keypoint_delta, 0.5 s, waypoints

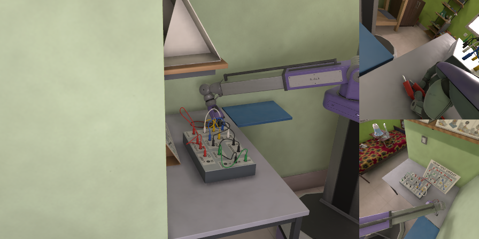R 227 1133 2053, 6 100 7, 48 3 -88, 0, tips 18 36 104, 19 58 103, 7 32 72, -8 28 66, -17 31 58. Base. Camera 1928, 0 47 88, 100 0 0

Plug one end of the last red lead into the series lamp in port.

R502446502497501501496501491t501509496i502491496m500500498r500501497l501500499 B500500500
